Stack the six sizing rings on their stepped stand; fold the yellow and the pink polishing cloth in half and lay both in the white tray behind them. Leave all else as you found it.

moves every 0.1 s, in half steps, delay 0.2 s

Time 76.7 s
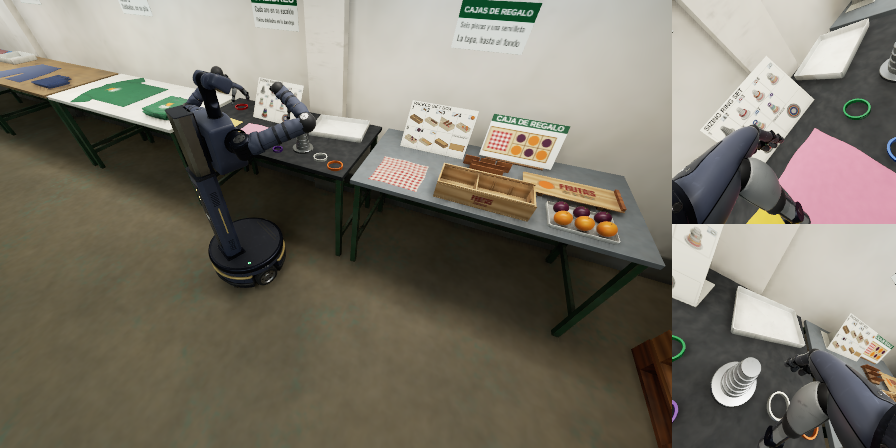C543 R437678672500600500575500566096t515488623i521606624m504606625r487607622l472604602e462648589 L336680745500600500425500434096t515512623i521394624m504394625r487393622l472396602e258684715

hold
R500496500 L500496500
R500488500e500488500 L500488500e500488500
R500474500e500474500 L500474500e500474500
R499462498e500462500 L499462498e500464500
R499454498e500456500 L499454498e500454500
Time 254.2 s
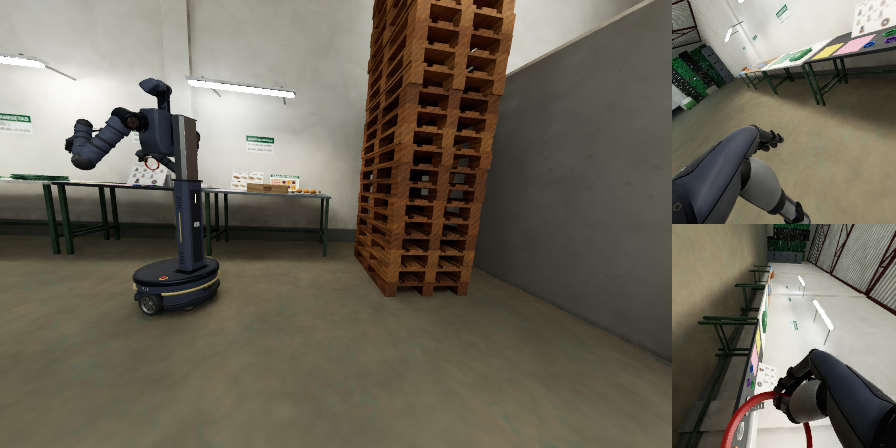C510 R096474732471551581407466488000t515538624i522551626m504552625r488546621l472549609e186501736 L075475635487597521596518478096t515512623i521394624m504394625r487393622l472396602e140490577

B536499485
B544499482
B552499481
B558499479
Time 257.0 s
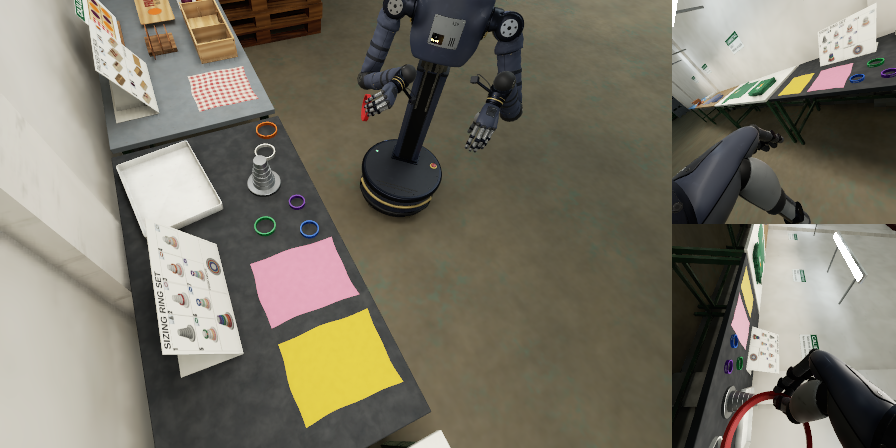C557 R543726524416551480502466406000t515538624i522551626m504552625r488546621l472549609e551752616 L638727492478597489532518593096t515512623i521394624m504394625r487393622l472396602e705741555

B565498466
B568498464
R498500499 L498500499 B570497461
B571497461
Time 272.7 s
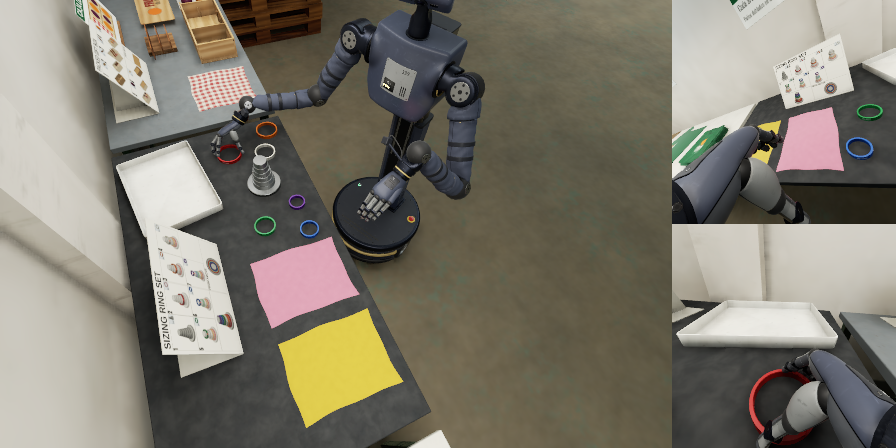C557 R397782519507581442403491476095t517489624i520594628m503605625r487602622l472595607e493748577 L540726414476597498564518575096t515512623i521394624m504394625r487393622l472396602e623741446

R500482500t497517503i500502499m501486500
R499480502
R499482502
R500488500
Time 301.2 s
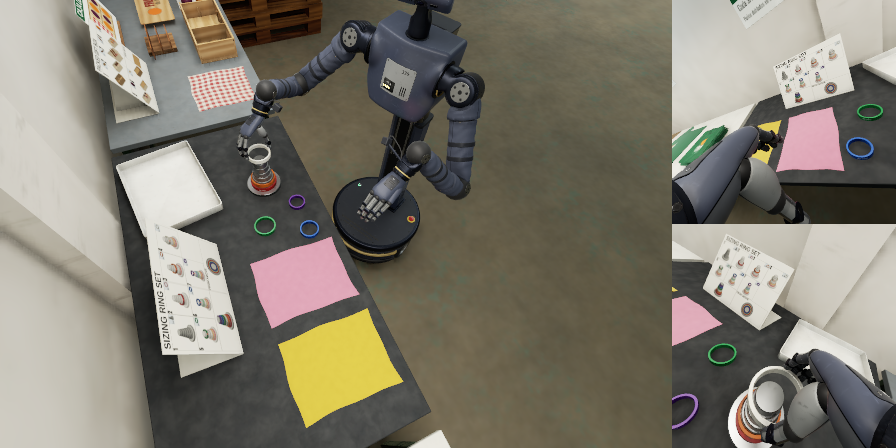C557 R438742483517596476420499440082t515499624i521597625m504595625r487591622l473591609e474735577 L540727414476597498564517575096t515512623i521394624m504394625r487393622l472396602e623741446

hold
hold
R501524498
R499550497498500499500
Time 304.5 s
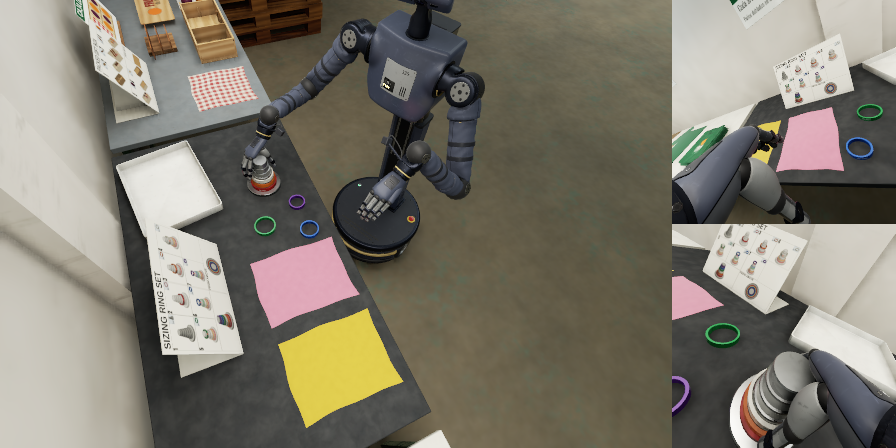C557 R438766482517595475421498439096t516489623i521604624m504604625r487604622l473600605e483741580 L540726414476597498564517575096t515512623i521394624m504394625r487393622l472396602e623741446

R501412484502498501500t499500501
R503426463502496501500t500502501
R508452433501492503500t500504501
R513476412503490503500t500504501i500498501m500499500
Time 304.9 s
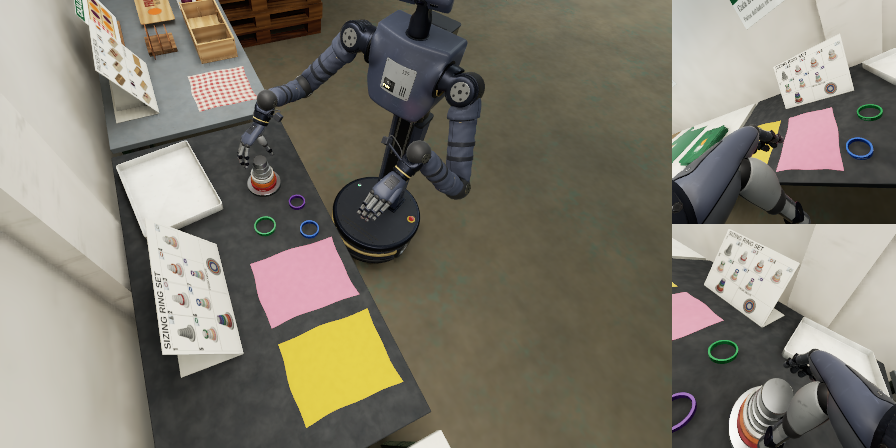C557 R438748481516596475421498439096t515489623i521602625m504602625r487603622l473598605e476737576 L540726415476597498563518575096t515512623i521394624m504394625r487393622l472396602e623741446

R513490404503490503500t500502500i499500500
R513494404503490505500
R513500404503490505500
R515508406501490504500t501500500i501503499
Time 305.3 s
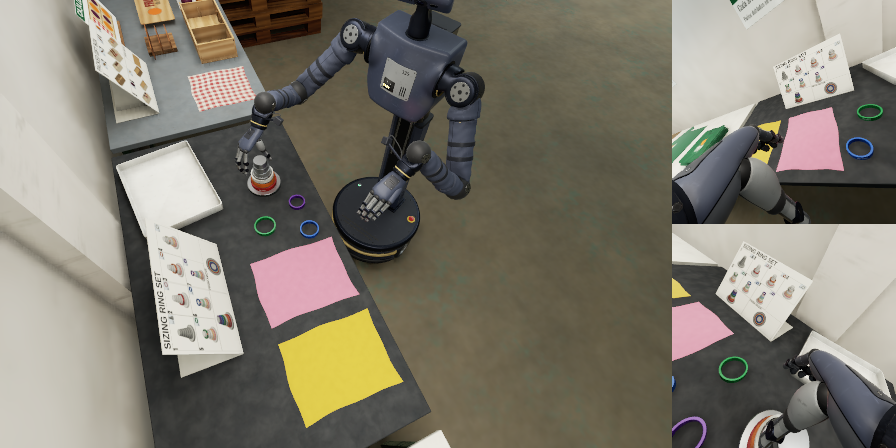C557 R440741462516596479426498433093t515492624i521600626m504601625r487602622l473598606e472732554 L540727414476597498563517575096t515512623i521394624m504394625r487393622l472396602e623741446

R512530414501490504500t500499500i501504499
R512554422501492504500t500499500
R509572438501494503500i500503499
R507582450501494503500i500500499
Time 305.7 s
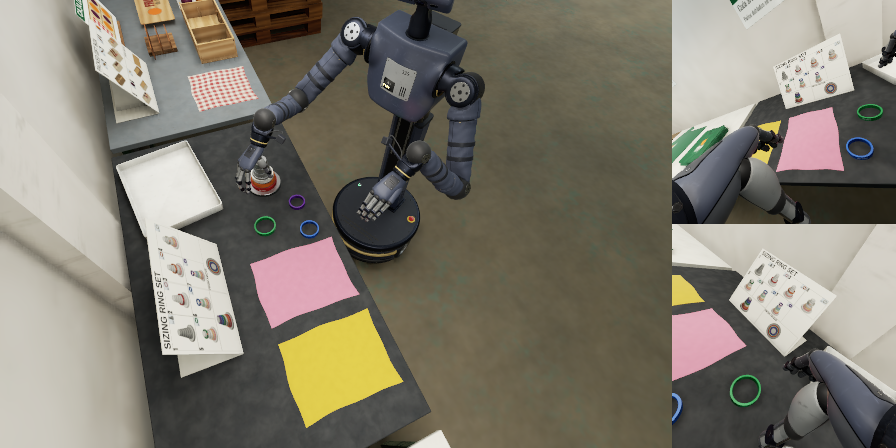C557 R443744444515597482431497428092t516493624i521599626m504601625r487602622l473598606e473730542 L540726414476597498563518575096t515512623i521394624m504394625r487393622l472396602e623741446

R505588458i500499500
R506588462499496502500
R504572472
R503550482
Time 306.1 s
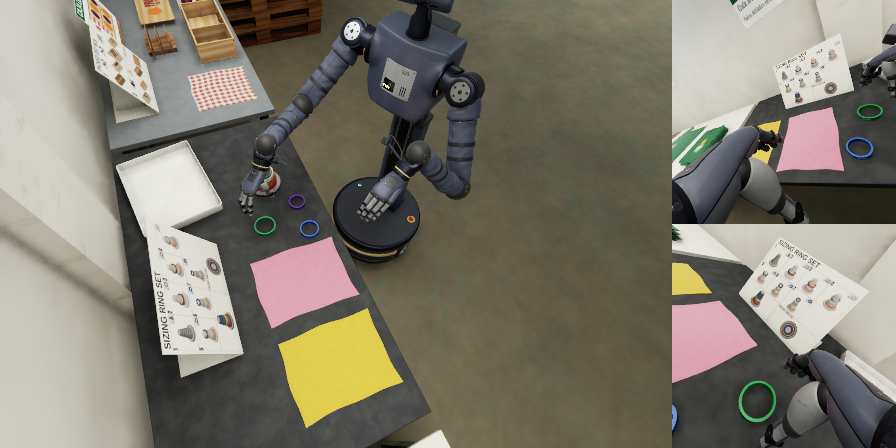C557 R444762431514598484434497425094t515492624i521601625m504601625r487602622l473598606e480730532 L540726414476597498563518575096t515512623i521394624m504394625r487393622l472396602e623741446

R501528490499500502500
R501514496
hold
hold
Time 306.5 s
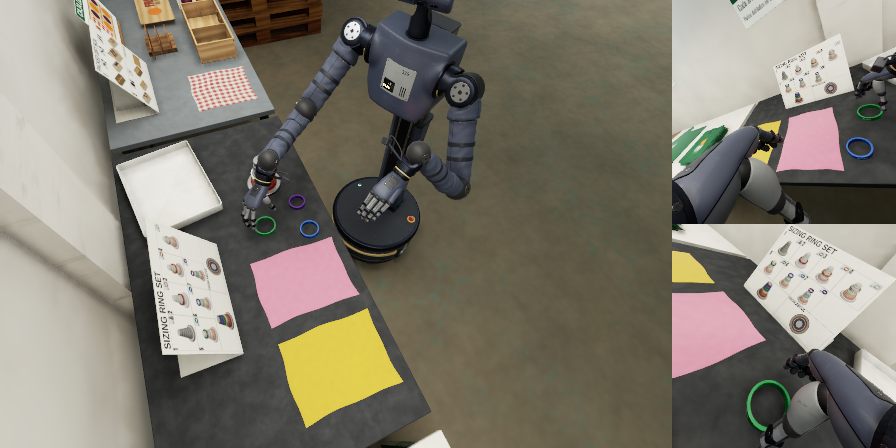C557 R445771428514598484435497424094t515492624i521601625m504601625r487602622l473598606e482730529 L540727414476597498564517575096t515512623i521394624m504394625r487393622l472396602e623741446

hold
R499516502
R499534502
R501544503
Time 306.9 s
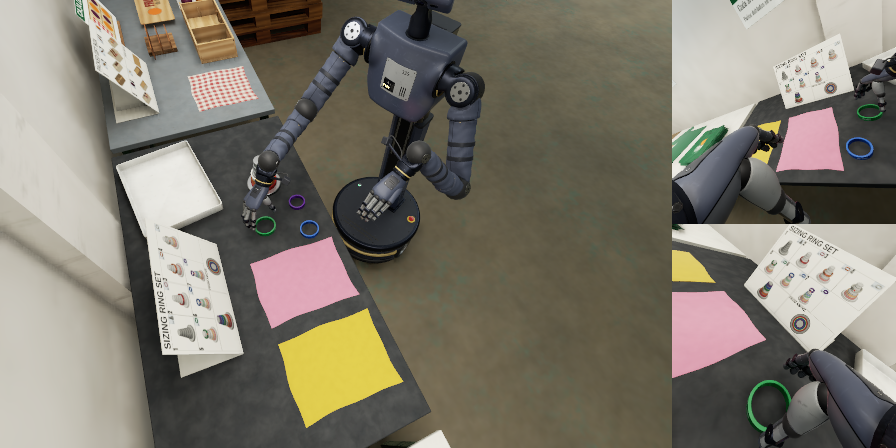C557 R445772427514598484435497424094t515492624i521601625m504601625r487602622l473598606e482730529 L540726414476597498564517575096t515512623i521394624m504394625r487393622l472396602e623741446

R500544500
R500536500
R500524500
R500512500
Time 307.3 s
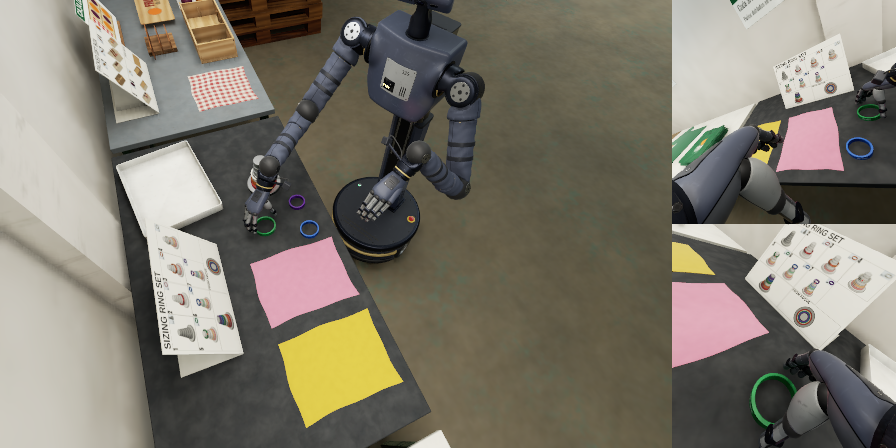C557 R445780428514598484435497424094t515492624i521601625m504601625r487602622l473598606e483731529 L540726414476597498564517575096t515512623i521394624m504394625r487393622l472396602e623741446

hold
hold
Rt500504500i500496500m500496500r500497500l500495502
Rt500512500i500488500m500488500r500489500
Rt500512500m500488500l500495502
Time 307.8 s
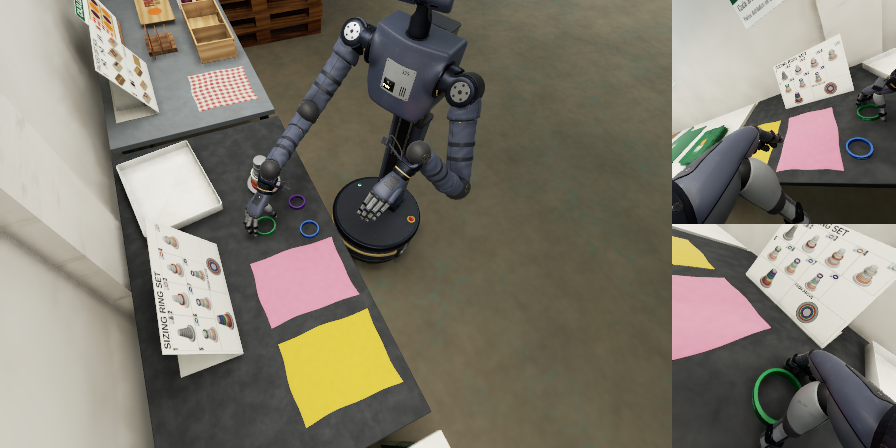C557 R445784428514598484435497424094t515492624i521601625m504601625r487602622l473598606e484732528 L540726414476597498564517575096t515512623i521394624m504394625r487393622l472396602e623741446

Ri500494500m500495500l499500500
Rt500503501i500501500m500503500r500497500
Rt500510502i500498501m500502500
Rt501516501i499493501m500499500
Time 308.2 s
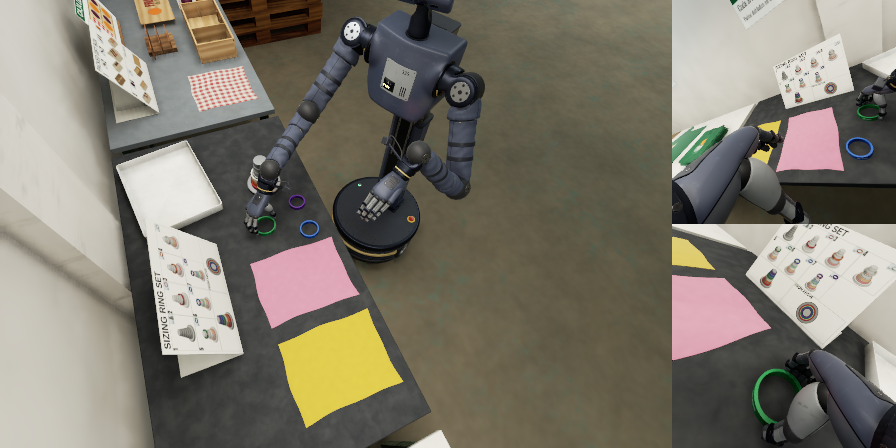C557 R445784428514598484435497424077t515500624i521592625m504592625r487592622l473589609e484732528 L540726414476597498564517575096t515512623i521394624m504394625r487393622l472396602e623741446

Rt501515501m500497500
Rt501515500i499490501m500495500r500498500l499502500
Ri500489501m500494500
Rt500514500l500501500
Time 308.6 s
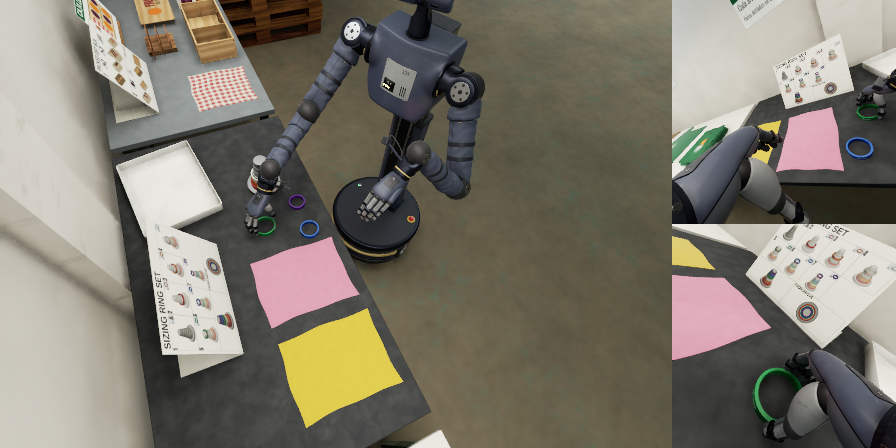C557 R445783428514598484435497424076t515503625i521594626m504594625r487591622l473589609e484732528 L540726414476597498564518575096t515512623i521394624m504394625r487393622l472396602e623741446

hold
hold
R501470504
R500440513
